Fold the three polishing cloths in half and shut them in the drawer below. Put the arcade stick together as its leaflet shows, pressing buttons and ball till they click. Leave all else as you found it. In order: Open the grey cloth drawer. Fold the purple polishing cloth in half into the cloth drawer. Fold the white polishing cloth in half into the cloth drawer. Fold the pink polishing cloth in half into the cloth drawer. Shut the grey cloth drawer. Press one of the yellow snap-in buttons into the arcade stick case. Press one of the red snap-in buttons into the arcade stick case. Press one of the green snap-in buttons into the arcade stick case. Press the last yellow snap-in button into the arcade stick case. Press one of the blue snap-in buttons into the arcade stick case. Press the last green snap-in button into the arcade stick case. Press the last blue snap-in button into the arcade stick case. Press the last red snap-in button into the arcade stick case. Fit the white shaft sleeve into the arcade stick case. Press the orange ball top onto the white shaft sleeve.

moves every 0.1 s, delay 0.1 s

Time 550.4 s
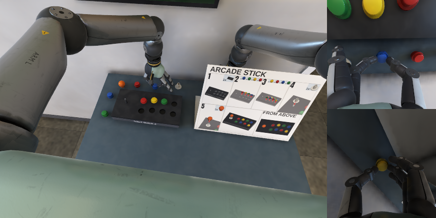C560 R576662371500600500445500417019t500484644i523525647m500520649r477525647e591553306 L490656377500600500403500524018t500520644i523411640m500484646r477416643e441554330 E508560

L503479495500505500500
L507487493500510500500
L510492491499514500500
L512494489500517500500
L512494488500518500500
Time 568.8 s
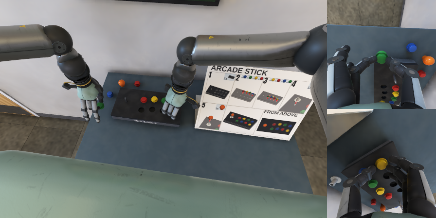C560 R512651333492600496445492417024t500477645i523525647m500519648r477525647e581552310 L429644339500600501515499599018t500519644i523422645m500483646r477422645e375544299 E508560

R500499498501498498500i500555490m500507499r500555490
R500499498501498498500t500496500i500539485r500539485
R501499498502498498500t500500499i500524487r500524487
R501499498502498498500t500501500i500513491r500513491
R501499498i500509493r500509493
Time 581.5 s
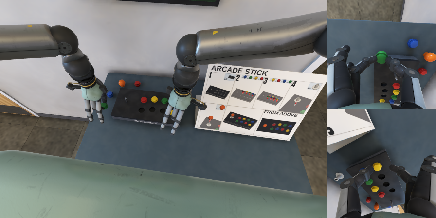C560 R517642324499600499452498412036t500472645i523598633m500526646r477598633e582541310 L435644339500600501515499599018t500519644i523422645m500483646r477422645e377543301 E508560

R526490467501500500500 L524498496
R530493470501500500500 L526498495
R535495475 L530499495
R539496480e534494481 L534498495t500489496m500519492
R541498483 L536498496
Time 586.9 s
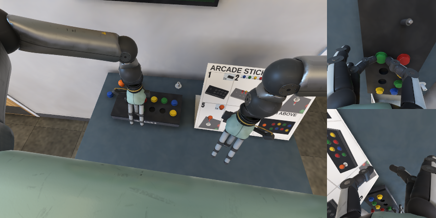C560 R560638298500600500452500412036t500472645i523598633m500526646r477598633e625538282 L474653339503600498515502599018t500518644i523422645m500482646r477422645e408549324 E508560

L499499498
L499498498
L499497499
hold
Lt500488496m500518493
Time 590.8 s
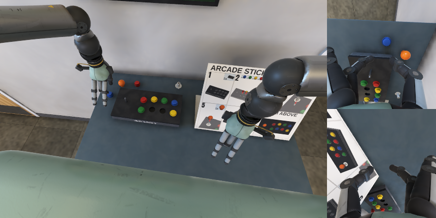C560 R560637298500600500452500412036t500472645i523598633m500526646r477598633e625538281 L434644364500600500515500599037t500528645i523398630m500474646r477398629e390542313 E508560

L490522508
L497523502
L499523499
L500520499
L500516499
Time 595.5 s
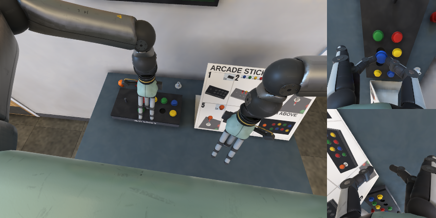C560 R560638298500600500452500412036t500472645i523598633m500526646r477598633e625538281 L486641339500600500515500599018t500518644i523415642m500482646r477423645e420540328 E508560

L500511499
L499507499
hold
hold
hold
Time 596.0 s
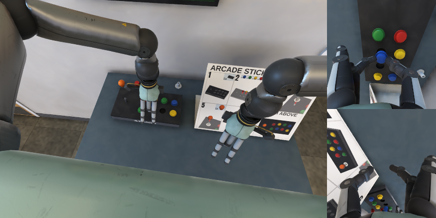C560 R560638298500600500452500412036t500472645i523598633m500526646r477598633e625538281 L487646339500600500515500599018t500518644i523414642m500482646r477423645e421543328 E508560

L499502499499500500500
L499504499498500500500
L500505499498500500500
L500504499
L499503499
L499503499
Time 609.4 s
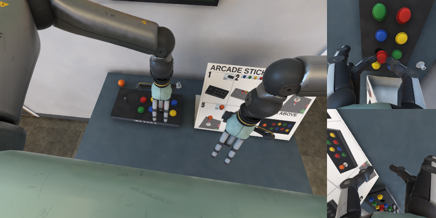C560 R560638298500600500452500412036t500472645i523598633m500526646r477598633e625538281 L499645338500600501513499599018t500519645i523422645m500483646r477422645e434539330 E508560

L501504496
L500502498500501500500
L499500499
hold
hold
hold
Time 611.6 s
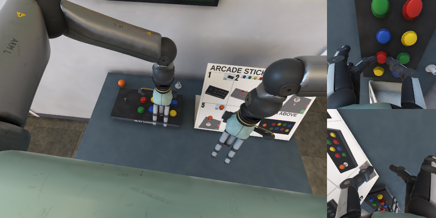C560 R560638298500600500452500412036t500472645i523598633m500526646r477598633e625538281 L499652337499600498515502599018t500519645i523422645m500483646r477422645e436544330 E508560

L499503499
L499503499
L499504499
L499505499
L499506499
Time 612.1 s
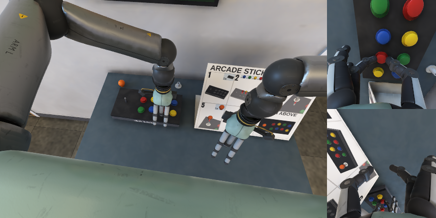C560 R560638298500600500452500412036t500472645i523598633m500526646r477598633e625538282 L500653337499600498515502599018t500518644i523422645m500483646r477422645e437544331 E508560

hold
hold
L499504498
L499502498
L499500498
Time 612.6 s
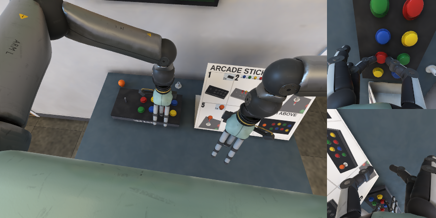C560 R560638298500600500452500412036t500472645i523598633m500526646r477598633e625538282 L500653337499600498515502599018t500518644i523422645m500482646r477422645e437544331 E508560

L499499498
L499498499
L499498499
hold
hold
L499497499
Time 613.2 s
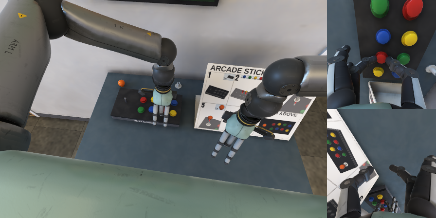C560 R560638298500600500452500412036t500472645i523598633m500526646r477598633e625538281 L499652337499600498515502599018t500519644i523422645m500483646r477422645e436544330 E508560

L499495499
L499494499
L499494499
L499494499
hold
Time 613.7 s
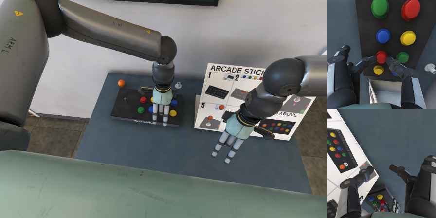C560 R560638298500600500452500412036t500472645i523598633m500526646r477598633e625538281 L499650337499600498515502599018t500519644i523422645m500483646r477422645e436543330 E508560

L499498499
hold
L500500499
L500502499
L499504499
L499504499
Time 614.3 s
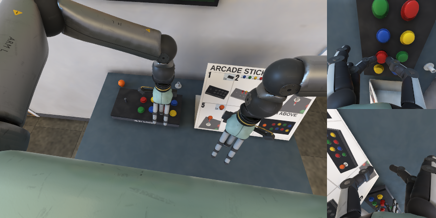C560 R560638298500600500452500412036t500472645i523598633m500526646r477598633e625538281 L499650337499600498515502599018t500519644i523422645m500483646r477422645e436543330 E508560

L499504499
L499504499
L499504499
L499503499
L499503499
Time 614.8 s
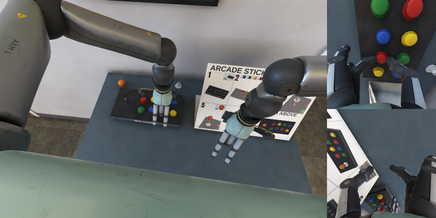C560 R560638298500600500452500412036t500472645i523598633m500526646r477598633e625538281 L499653337499600498515502599018t500519644i523422645m500483646r477422645e436544330 E508560

L499504499
L499505499
L499506499
hold
L499507499
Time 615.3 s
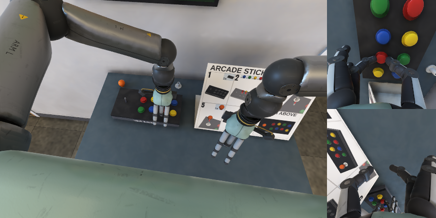C560 R560638298500600500452500412036t500472645i523598633m500526646r477598633e625538282 L500653338499600498515502599018t500518644i523422645m500482646r477422645e437545331 E508560

hold
hold
L499504498
L499502498
L499501498
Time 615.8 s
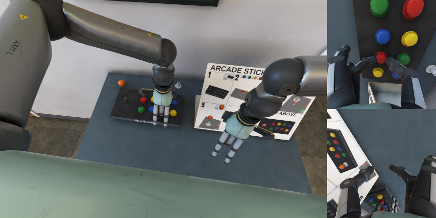C560 R560638298500600500452500412036t500472645i523598633m500526646r477598633e625538282 L500653338499600498515502599018t500518644i523422645m500482646r477422645e437545331 E508560

L499499498
L499498498
L499497499
hold
hold
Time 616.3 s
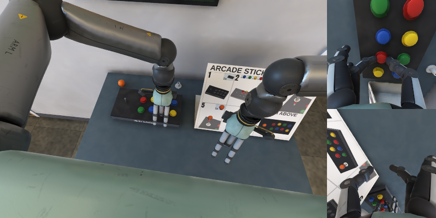C560 R560638298500600500452500412036t500472645i523598633m500526646r477598633e625538281 L499653337499600498515502599019t500519645i523422645m500483646r477422645e436544330 E508560

Lt500494498m500509497
L499498499t500499500m500501500
Lt500501500m500499500
hold
Lt500501499m500500499
Lm500499499
Lt500505500i500498499m500495500r500498499
Lt500506500i500487493r500487493
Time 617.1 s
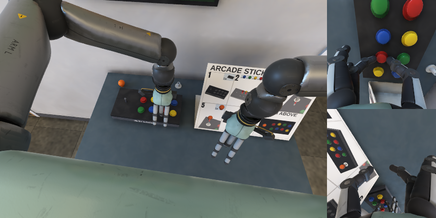C560 R560638298500600500452500412036t500472645i523598633m500526646r477598633e625538281 L499652337499600498515502599023t500521645i523422645m500481646r477422645e436544330 E508560

Lt500504500i500482489r500484490
Li500482488r500483489
Li500487491r500488491
Li500492494r500491493
L499497499i500495496
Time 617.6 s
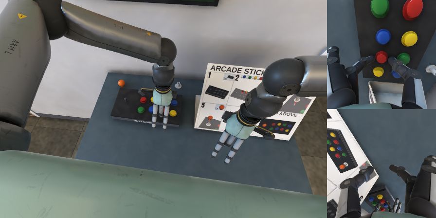C560 R560638298500600500452500412036t500472645i523598633m500526646r477598633e625538281 L499652337499600498515502599032t500526645i523402633m500476646r477403634e436544330 E508560

L499493499501500500500
L499489500502500499500
L500486500502500499500r500499499e498489499
L501487504502498499500
L504490510501494500500
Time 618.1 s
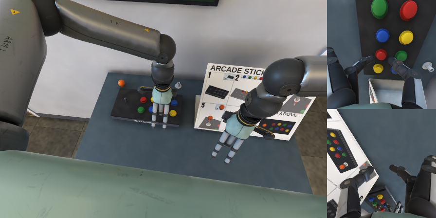C560 R560637298500600500452500412036t500472645i523598633m500526646r477598633e625538281 L500648337500600500515500599032t500526645i523398630m500476646r477398630e435541330 E508560

L506494515500490500500
L508497520500488500500
L509498524500487500500
L511497527500486500500
L512496528500485500500
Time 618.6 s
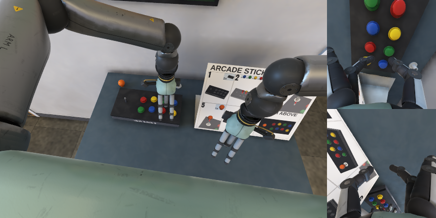C560 R560637298500600500452500412036t500472645i523598633m500526646r477598633e625538281 L504645348500600500494500600032t500526645i523398629m500476646r477398629e441541330 E508560

L512496530501483500500
L513498530501483500500
L513500529501483500500
L514502529501483500500
L515504528501483500500
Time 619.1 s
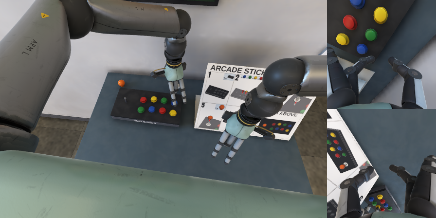C560 R560637298500600500452500412036t500472645i523598633m500526646r477598633e625538281 L511644363500600500466500594032t500526645i523398629m500476646r477398629e451544330 E508560

L515505527501484500500
L513505526501485500500
L511507523501486500500
L509510518501488500500e550524478
L506513512501492500500e540522479
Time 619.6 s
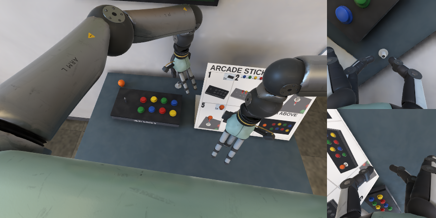C560 R560637298500600500452500412036t500472645i523598633m500526646r477598633e625538281 L519648378499600500440500580032t500526645i523398629m500476646r477398629e473553324 E508560

L503516506e523520484
L500518501e510516492
L498519499e503513496
L497515498501500499500
L498511497
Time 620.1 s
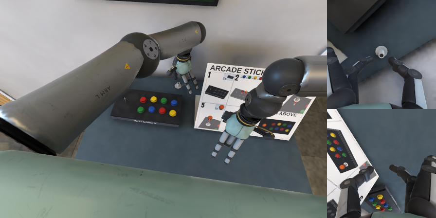C560 R560638298500600500452500412036t500472645i523598633m500526646r477598633e624538281 L521659382499600500434500575032t500526645i523398629m500476646r477398629e484563318 E508560

L498506498
hold
hold
hold
hold
hold
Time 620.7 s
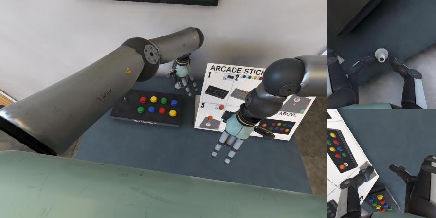C560 R560638298500600500452500412036t500472645i523598633m500526646r477598633e624538281 L521661382500600500434500575032t500526645i523398629m500476646r477398629e484564317 E508560

hold
L496499497
hold
L497498497
hold
hold
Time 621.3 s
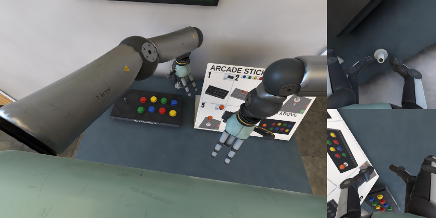C560 R560638298500600500452500412036t500472645i523598633m500526646r477598633e624538281 L521661382500600501434500575032t500526645i523398629m500476646r477398629e484564318 E508560

L497500496
L496501495t500496500m500504500
hold
Lt500496500m500504500
L498498497t500496500m500504500
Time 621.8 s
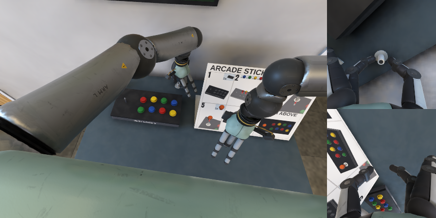C560 R560638298500600500452500412036t500472645i523598633m500526646r477598633e624538281 L520662381500600501434499575026t500523645i523398629m500479646r477398629e482563318 E508560

Lt500496500m500504500
Lt500496500m500504500
Lt500496500m500504500
Lt500496500m500504500
Lt500496500m500504500
Lt500496500m500505500
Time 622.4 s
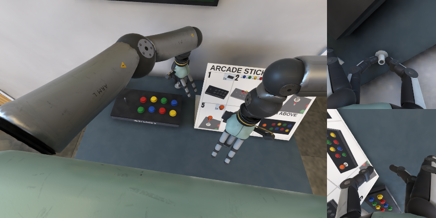C560 R560638298500600500452500412036t500472645i523598633m500526646r477598633e624538281 L520661381500600501434499575013t500516645i523398629m500485647r477398629e482563319 E508560

Lt500498499m500504498r500501501
L498498497t500495498i500503502m500509496r500505504
L498492497t500494497i500507506m500511495r500506505
L498485498t500493497r500506505
L498478498t500492497i500506505m500511496r500506505
L496474497t500494498i500506505m500509497r500506505
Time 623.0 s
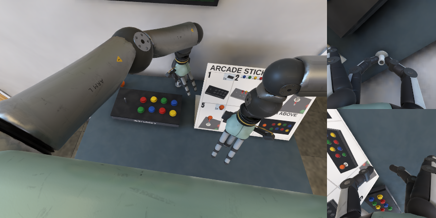C560 R560638298500600500452500412036t500472645i523598633m500526646r477598633e624538281 L520657381500600501434499575011t500515644i523403634m500487646r477403634e481560320 E508560

L491472496500501500500t500497499i500505504m500505498r500507505
L486472494500504500500i500502501r500505503
L479477491499508500500r500501500e470471511
L473482488499511500500i500498498m500506498r500501500
L470485486499513500500i500501501r500502501
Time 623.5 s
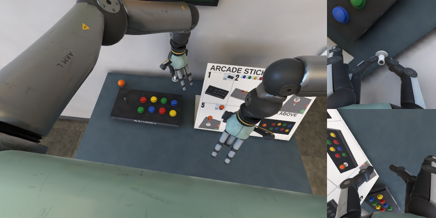C560 R560638298500600500452500412036t500472645i523598633m500526646r477598633e624538281 L512643378500600501443499582012t500515644i523408638m500486646r477410639e463542327 E508560

L469487486500513500500i500503502r500502501
L469490485500513500500i500503502
L471493483499513500500i500499499
L471496481499513500500i500500499
L472498481499513500500
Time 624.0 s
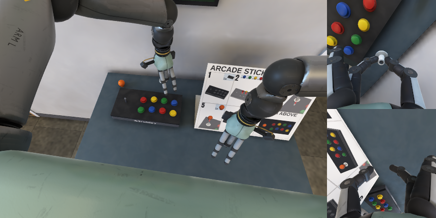C560 R560638298500600500452500412036t500472645i523598633m500526646r477598633e625538281 L497638370500600501465499594012t500515644i523410638m500486646r477412640e443532329 E508560

L472499480499513500500i500502501
L472499479500513500500
L472500479500513500500
L472499480499513500500e470500495
L473499480499513500500e469501494
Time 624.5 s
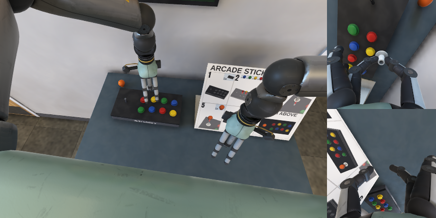C560 R560637298500600500452500412036t500472645i523598633m500526646r477598633e625538281 L481638359500600501490499599012t500515644i523411639m500486646r477412640e425528327 E508560

L473499480500513500500
L473499480500513500500
L474499481499512500500
L475500484499510500500e476503492
L478500489500506500500e477510493
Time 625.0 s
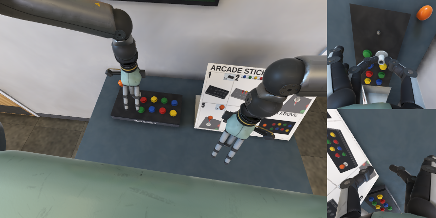C560 R560637298500600500452500412036t500472645i523598633m500526646r477598633e625538281 L469638351500600501511499599012t500515644i523411639m500486646r477412640e413527323 E508560

L481501494500503500500
L486501497
L492501498
L498500499
hold
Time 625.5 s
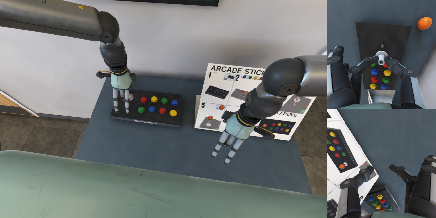C560 R560638298500600500452500412036t500472645i523598633m500526646r477598633e625538281 L461639349501600500515499599012t500515644i523411639m500486646r477412640e403530320 E508560

hold
hold
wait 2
L501499500
L502499500
L501500500
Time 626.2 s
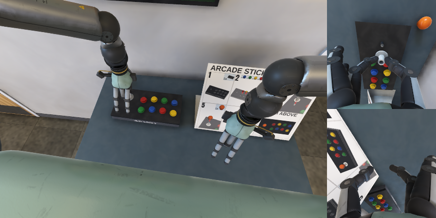C560 R560638298500600500452500412036t500472645i523598633m500526646r477598633e625538281 L462639349500600500515499599012t500515644i523411639m500486646r477412640e404530320 E508560

hold
hold
L494500499
L489501499
L487502500
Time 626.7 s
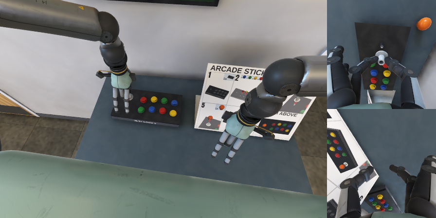C560 R560638298500600500452500412036t500472645i523598633m500526646r477598633e625538281 L459640349500600500515500599012t500515644i523411639m500486646r477412640e402530319 E508560

L488502500e492507497
L491503500e493509498
L495504500e494510499
L498504500
L500504499
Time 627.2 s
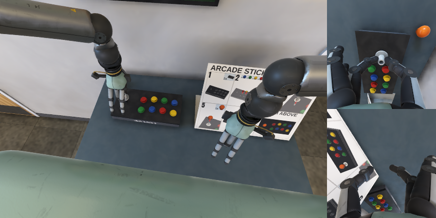C560 R560637298500600500452500412036t500472645i523598633m500526646r477598633e625538281 L455642350501600500515500599012t500515644i523411639m500486646r477412640e399533318 E508560

L500504499
L500504499
hold
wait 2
L500500499
L500502499
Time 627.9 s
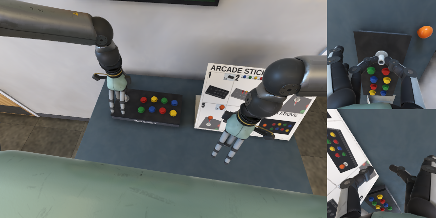C560 R560637298500600500452500412036t500472645i523598633m500526646r477598633e625538281 L455644350500600500515500599012t500515644i523411639m500486646r477412640e399535318 E508560

L500503499
L500502499
L500501499
L500501499
L500501499
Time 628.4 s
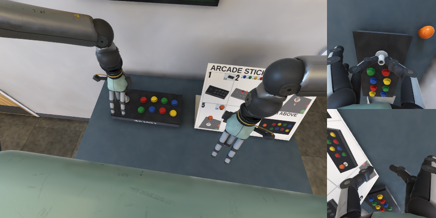C560 R560637298500600500452500412036t500472645i523598633m500526646r477598633e625538281 L455645350500600500515500599012t500515644i523411639m500486646r477412640e399535318 E508560

hold
hold
hold
L500501499
L499503499
L499505499
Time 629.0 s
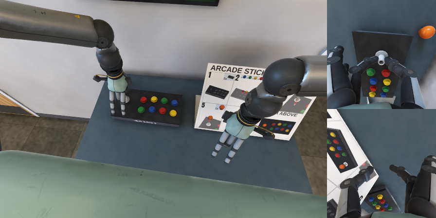C560 R560637298500600500452500412036t500472645i523598633m500526646r477598633e625538281 L456646350500600500515500599012t500515644i523411639m500486646r477412640e399536319 E508560

L500506499
L500506499
L500505499
L500505499
L500505499
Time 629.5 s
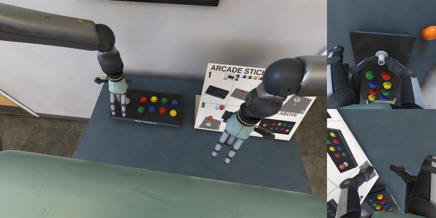C560 R560637298500600500452500412036t500472645i523598633m500526646r477598633e625538281 L455649350500600500515500599012t500515644i523411639m500486646r477412640e400538319 E508560

L500504499
L499503499
hold
hold
Lt500496499i500502501m500508497r500501501
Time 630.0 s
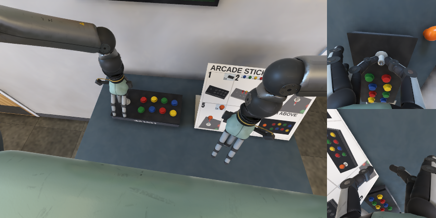C560 R560637298500600500452500412036t500472645i523598633m500526646r477598633e625538281 L455651350500600500515499599011t500515644i523412640m500487646r477413640e400539320 E508560

Lt500495499i500504503m500509497r500503502
L500500498t500496499m500507498
Lt500499500i500501500m500502500r500501500
L500500499t500500499i500498498m500499500r500498499
Lt500501500m500499500
Li500497498m500499500r500498499
Lt500501500m500498500
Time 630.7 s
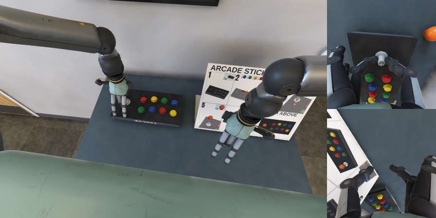C560 R560637298500600500452500412036t500472645i523598633m500526646r477598633e625538281 L455651350500600500515500599013t500516644i523413640m500485646r477413640e400539320 E508560

Lt500504500m500496500
Lt500508500i500495497m500493500r500495497
Lt500511500i500490494m500490500r500490493
Lt500512500i500489493m500488500r500489492
Lt500511500i500492494m500489500r500491493
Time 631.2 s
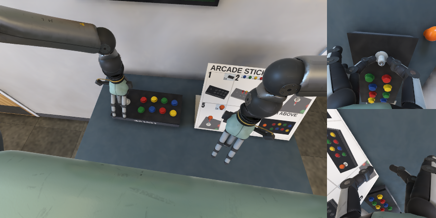C560 R560637298500600500452500412036t500472645i523598633m500526646r477598633e625538281 L455651350500600500515500599030t500525645i523404635m500477646r477406636e400539320 E508560

Li500496496r500494495
Li500497497m500496500r500496497
Li500496496r500497498
Li500498498
Lt500501500i500497498
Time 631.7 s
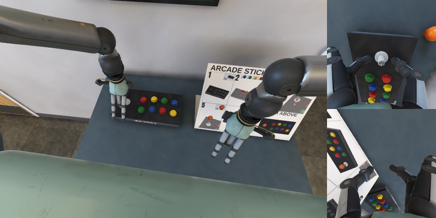C560 R560637298500600500452500412036t500472645i523598633m500526646r477598633e625538281 L455651350500600500515500599048t500533645i523401632m500468646r477398629e400539320 E508560

hold
Li500496496r500499499
L500498499
L500493499
L500486499
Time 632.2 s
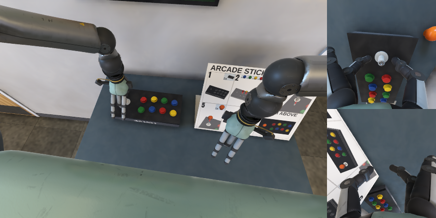C560 R560637298500600500452500412036t500472645i523598633m500526646r477598633e625538281 L455651350500600500515500599048t500534645i523398630m500468646r477399630e400539319 E508560

L500478499
L499475501500501500500
L497481508500504500500
L494489516500508500500
L492495521500510500500
